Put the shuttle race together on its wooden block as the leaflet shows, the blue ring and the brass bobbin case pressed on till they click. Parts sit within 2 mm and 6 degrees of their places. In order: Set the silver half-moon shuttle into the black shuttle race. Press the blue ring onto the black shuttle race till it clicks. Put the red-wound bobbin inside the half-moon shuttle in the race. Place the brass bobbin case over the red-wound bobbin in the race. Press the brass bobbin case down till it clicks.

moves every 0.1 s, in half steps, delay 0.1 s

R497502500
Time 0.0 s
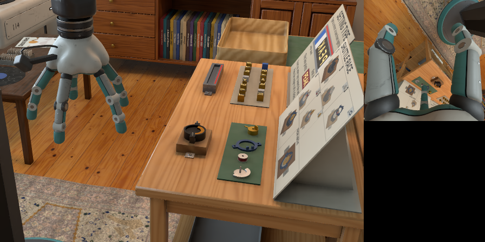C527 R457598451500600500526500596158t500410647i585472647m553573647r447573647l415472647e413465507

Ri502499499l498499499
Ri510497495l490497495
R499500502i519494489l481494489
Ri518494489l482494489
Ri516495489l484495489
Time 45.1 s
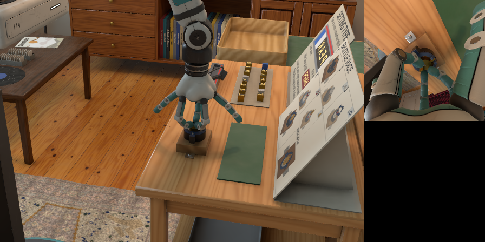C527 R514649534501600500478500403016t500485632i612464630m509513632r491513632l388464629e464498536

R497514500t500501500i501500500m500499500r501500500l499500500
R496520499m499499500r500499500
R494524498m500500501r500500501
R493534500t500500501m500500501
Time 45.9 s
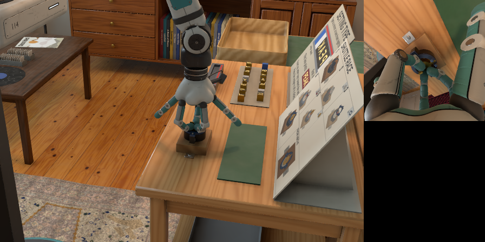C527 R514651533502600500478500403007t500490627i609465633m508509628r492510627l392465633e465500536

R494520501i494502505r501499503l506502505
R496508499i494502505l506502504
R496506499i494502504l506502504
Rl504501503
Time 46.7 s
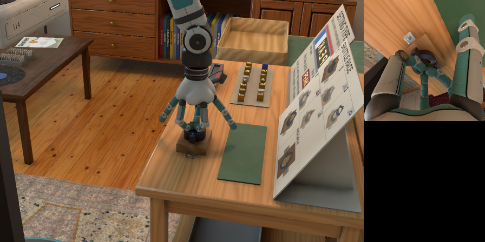C527 R514651534501600500478500403004t500491628i598468641m506507628r494509628l404469642e465500536

R497468500t500499500i504499497m500501500r500501500
R496442499i505499497r500501499
R490422500t500495501i506498496m502503501r498503501l495498496
R484412501t500490502i511496491m505508502r495507502l491497493
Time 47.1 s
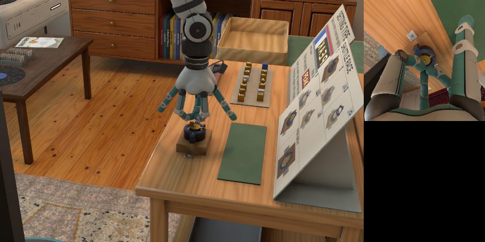C527 R514642534501600500478500403006t500490628i598468641m507508629r493509628l401468641e462494536

R480414500t500487503m507511503r493510503l490497492
R480428500t500487503i507498495m507512503r492512503l491497493
R483444503t500487502m507511502r492512503l494498495
R488464503t500490502m506509502r494509503l496499497
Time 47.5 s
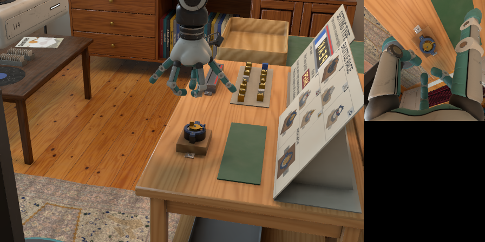C527 R510624535501600500478500403034t500475632i606466636m514520632r485520632l390464632e450481537

R490480500i506498495r497504501
Ri505498495
R497500498l499500499
Ri502499498
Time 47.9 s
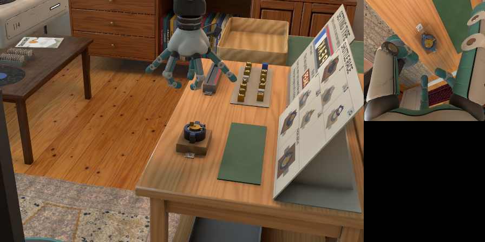C527 R509620535501600500478500403049t500467634i611464631m519526633r481526634l388464630e446477537

hold
hold
hold
hold
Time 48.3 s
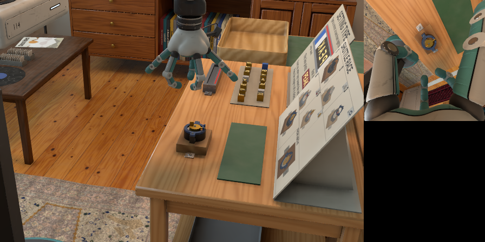C527 R509620535501600500478500403050t500467634i613463629m519527634r481526633l388464629e446477537

hold
R498500499
hold
hold
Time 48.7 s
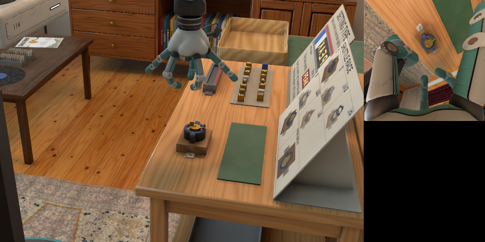C527 R509620535501600500478500403050t500467634i613463629m519527634r481526633l387464629e446477537

done
